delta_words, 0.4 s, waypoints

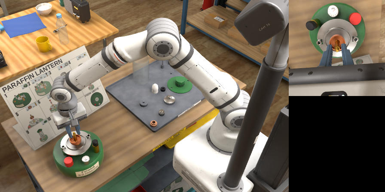R -267 906 742, 0 100 0, -86 0 -51, 20. Base. Camera 1074, 0 69 72, 100 0 0

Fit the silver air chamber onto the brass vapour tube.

R right 23 up 75 away 17 tipaway 0 open 22 B500500500
